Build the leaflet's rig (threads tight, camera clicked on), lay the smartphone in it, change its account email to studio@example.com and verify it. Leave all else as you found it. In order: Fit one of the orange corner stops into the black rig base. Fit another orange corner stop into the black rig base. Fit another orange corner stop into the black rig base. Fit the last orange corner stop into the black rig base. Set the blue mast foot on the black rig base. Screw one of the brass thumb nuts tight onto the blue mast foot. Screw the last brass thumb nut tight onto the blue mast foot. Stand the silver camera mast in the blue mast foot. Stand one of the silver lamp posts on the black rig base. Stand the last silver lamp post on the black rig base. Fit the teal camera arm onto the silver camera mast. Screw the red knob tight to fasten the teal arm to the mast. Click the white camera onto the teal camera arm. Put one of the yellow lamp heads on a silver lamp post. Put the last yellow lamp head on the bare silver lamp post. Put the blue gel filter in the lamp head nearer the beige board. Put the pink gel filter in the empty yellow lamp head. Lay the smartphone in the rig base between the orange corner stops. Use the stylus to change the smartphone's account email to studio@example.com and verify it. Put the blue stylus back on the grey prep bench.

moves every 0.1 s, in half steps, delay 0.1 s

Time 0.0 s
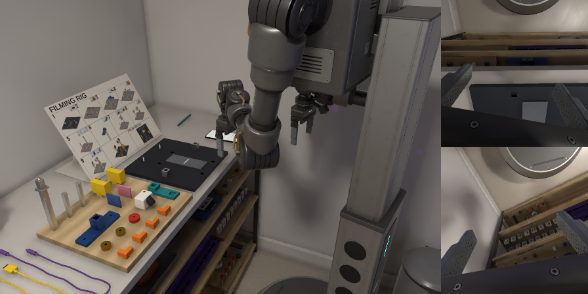C528 R571655549500600500437500422110e640611516 L504655530500600500437500422110e519615456

hold
B498500495
B492500482
B484500465
B477501449
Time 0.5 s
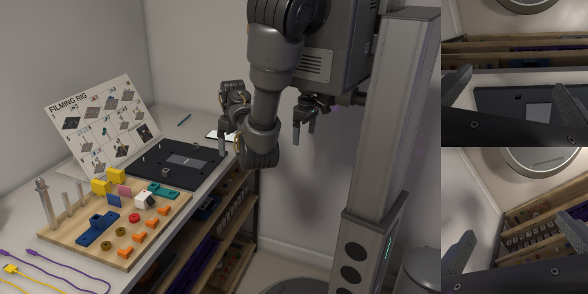C528 R575655548500600500434500424110e642611514 L507655532500600500434500424110e520615456

R509498497 L509496497 B472502438
B470502435
L500500500 B471502438
B474501444
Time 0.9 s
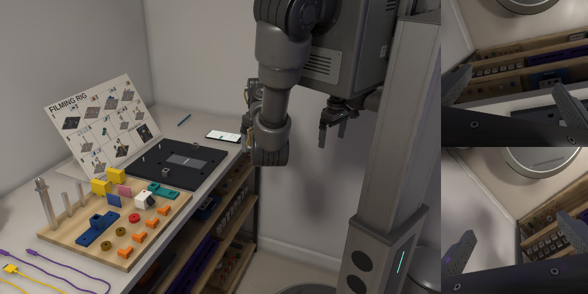C528 R600655539500600500421500438110e657611493 L531655535500600500421500438110e527615459

R494500500 B479501454
B486501468
B493500484
B498500492
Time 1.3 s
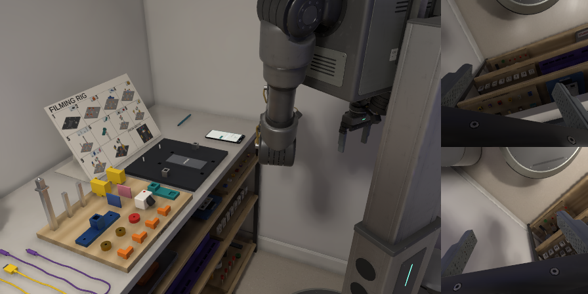C528 R614655530500600500414500448110e667611476 L545655536500600500414500448110e533615461

R496500504 L496502501 B500500485
B501500470
R501500499 B501500456
B500500446
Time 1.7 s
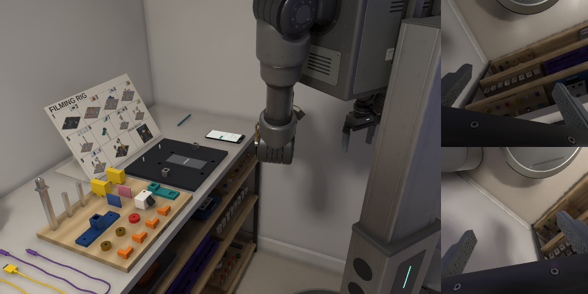C528 R618655529500600500411500454110e668611472 L549655539500600500411500454110e533615463

L504498501 B499500437
B500500431
R500500500 L500500500 B500500427
R500500500 B500500426
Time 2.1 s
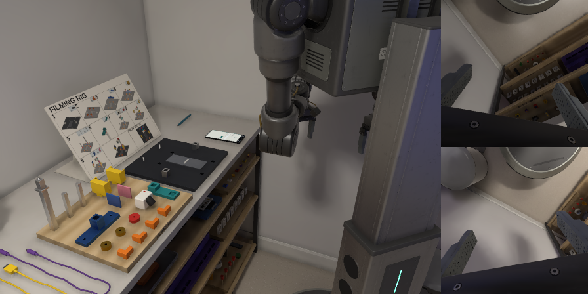C528 R633655523500600500404500472110e670611458 L567655546500600500404500472110e536615474

B500500429
B500500432
B500500439
B500500447
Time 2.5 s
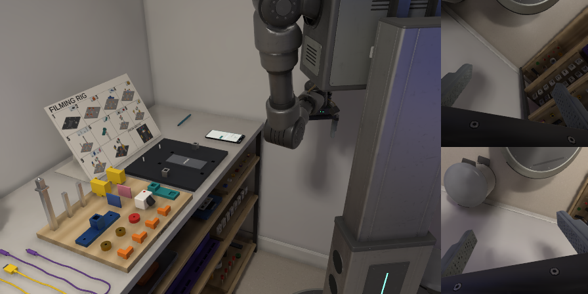C528 R647655513500600500400500493110e669611441 L588655550500600500400500493110e542615487

B500500459
B500500471
R499500501 L497500500 B500500485
R497500503 B501500499
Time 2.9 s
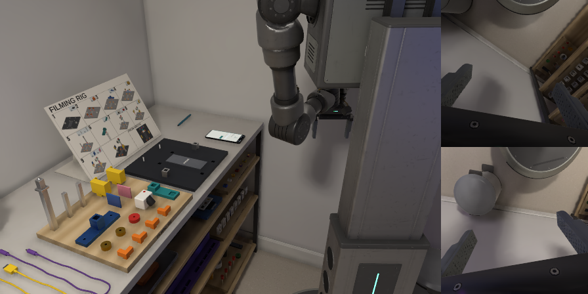C528 R653655507500600500400500505110e667611431 L599655550500600500400500505110e547615493

L497500500 B506500511
B512501523
B518501534
B523501544
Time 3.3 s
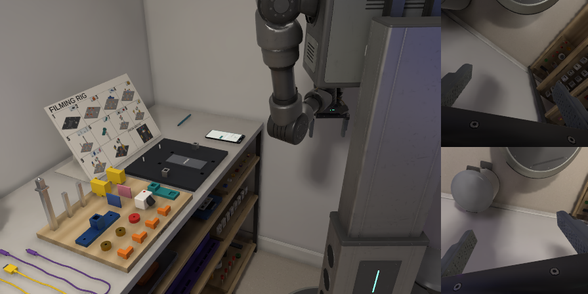C528 R651655513500600500400500500110e668611436 L594655553500600500400500500110e546615495

B528502552
L497500503 B532502560
B536502566
L497500500 B538503571
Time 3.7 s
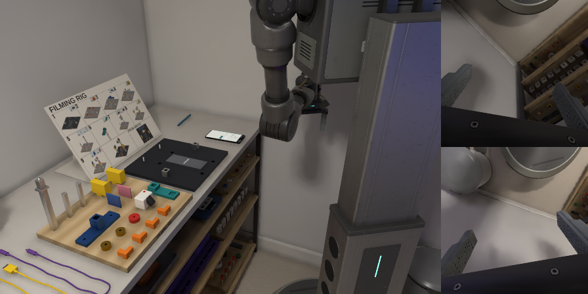C528 R639655535500600500401500483110e669611460 L577655565500600500401500483110e540615498

R497500503 B540503575
B541503576
B540503574
B539503574
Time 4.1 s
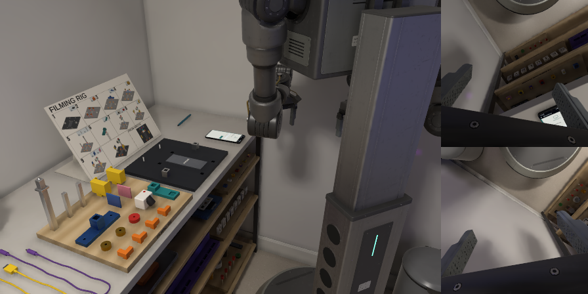C528 R618655561500600500408500461110e665611494 L550655575500600500408500461110e530615502

B537503569
B534503563
B531502557
B525502547
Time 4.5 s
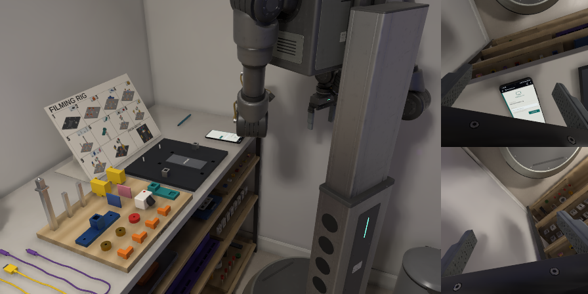C528 R594655579500600500418500442110e653611525 L524655579500600500418500442110e520615503

B520502538
B515501528
R504498496 B509501517
L504498499 B504501510
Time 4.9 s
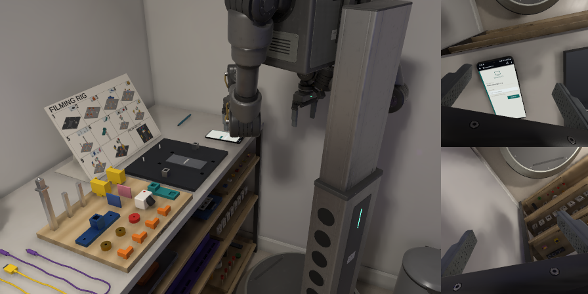C528 R580655587500600500425500434110e644611541 L511655579500600500425500434110e514615503

R504500499 B500501514
B499501530
L499500499 B500501548
R496498499 B500501560
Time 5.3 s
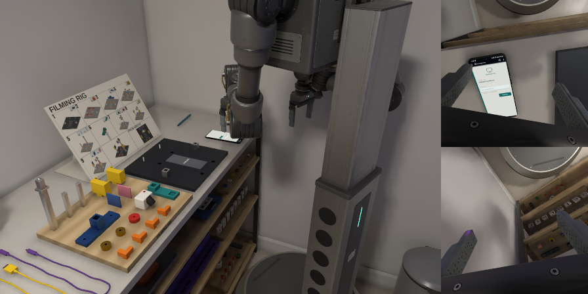C528 R576655587500600500429500430110e642611545 L508654576500600500429500430110e514615501

R494500500 L494502500 B500501563
R497500500 B500501562
B500501554
B499501541
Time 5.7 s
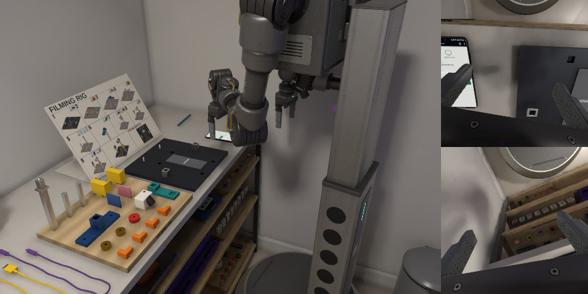C528 R560655585500600500443500418110e633611556 L495655562500600500443500418110e516615490

B499501523
R501500501
L501500501
R501500501
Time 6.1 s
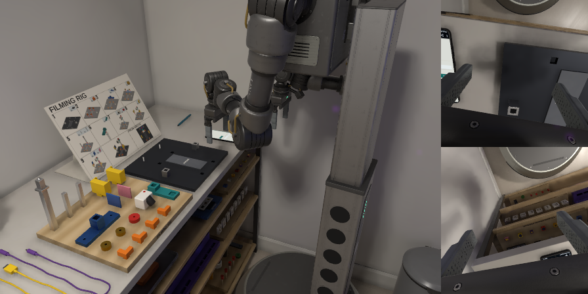C528 R556655584500600500448500414110e629611561 L492655556500600500448500414110e518615485

hold
L500500500
hold
hold
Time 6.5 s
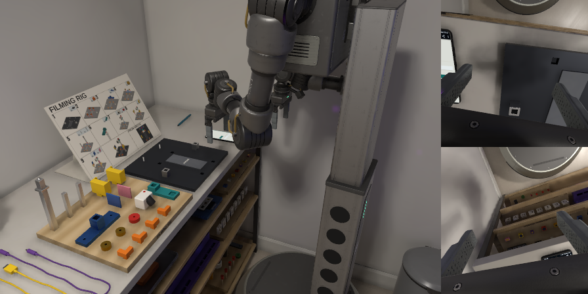C528 R556655584500600500448500414110e630611561 L493655557500600500448500415110e518615485

hold
L486498477498510507500 B500500500
L471496453497522514500
L455496427495534518500
L441494410495544524500
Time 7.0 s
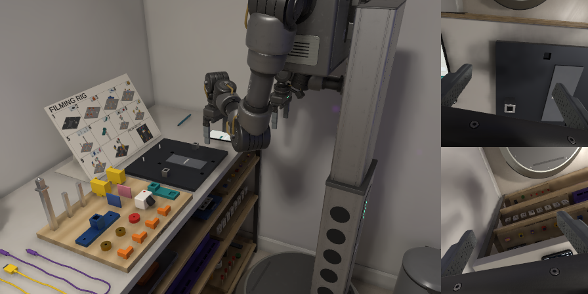C528 R556655585500600500448500414110e630611561 L490654552495600499442496419110e515616480

L435492401498548530500
L437492400501548530500
L437492403504550530500
L437492403505550528500
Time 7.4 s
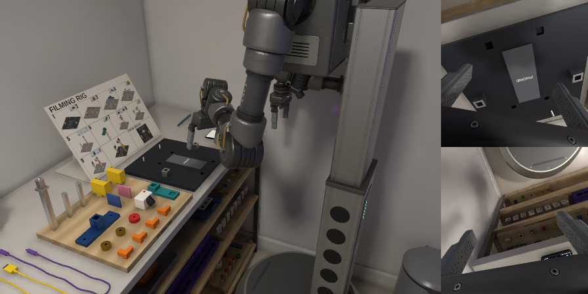C528 R556655584500600500448500414110e630611561 L477653532475597503420481443110e508616457

L440490408507546527500
L448490420509540524500
L459492437508532520500
L473496460505522511500
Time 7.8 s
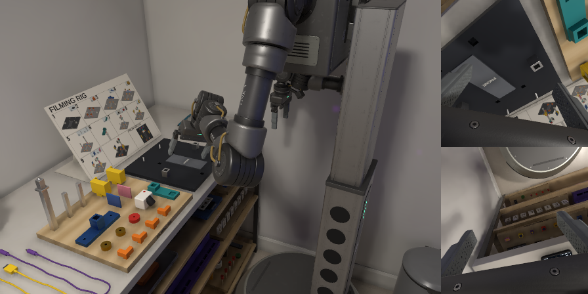C528 R556655584500600500448500414110e630611561 L464651513460590519410466471110e505609428

L485496481503512506500
hold
L497498500
hold
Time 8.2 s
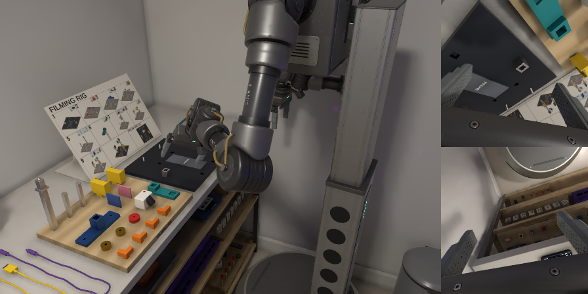C528 R556655584500600500448500414110e630611561 L461650507457587526410462480110e508607420

hold
hold
Le479492493
Le456482489
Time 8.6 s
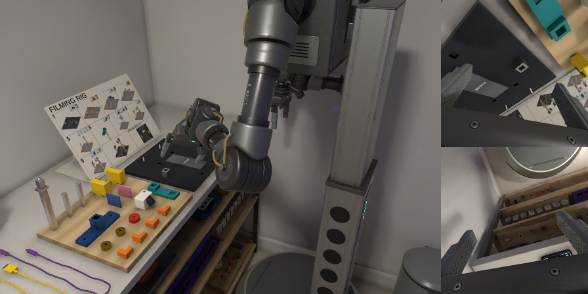C528 R556655584500600500448500414110e630611561 L460650507457587526410462480110e508607420

Le441476490
Le439476495
Le436474497
Le435472502
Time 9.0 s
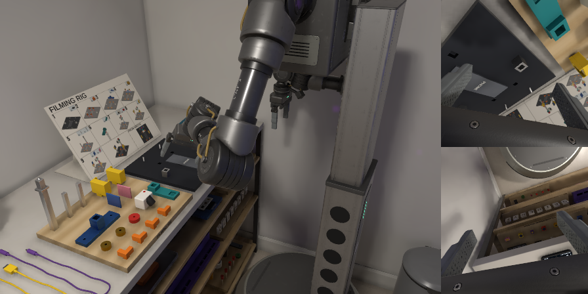C528 R556655584500600500448500414110e630611561 L460650507457587526410461479110e496602418

Le433470506
Le433468509
Le432464513
Le435462516
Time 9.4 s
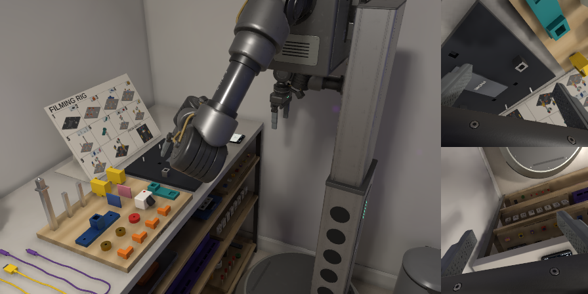C528 R556655584500600500448500414110e630611561 L460650508457586526410461479110e481595419

Le436460520
Le437458524
Le437458527
Le441458531
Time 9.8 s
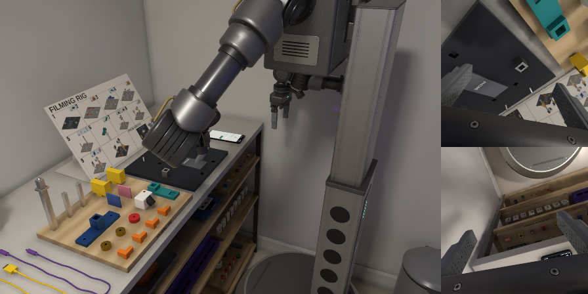C528 R556655584500600500448500414110e630611561 L460650508457586526410461479110e467586423

Le443456536
Le445454539
Le450454543
Le451454547
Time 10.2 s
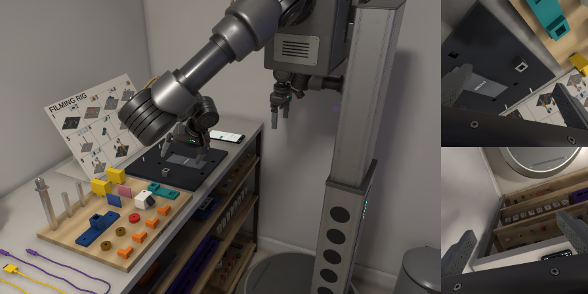C528 R556655584500600500448500414110e630611561 L460650507457586526410461479110e455577430

Le454452553
Le456450559
Le459450564
Le474466548
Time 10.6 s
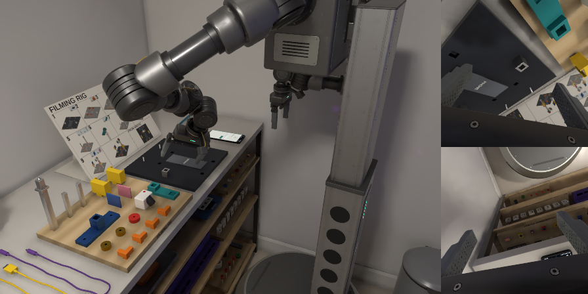C528 R556655584500600500448500414110e630611561 L460650508457586526410462479110e445566442

hold
hold
hold
L495504477497506494460
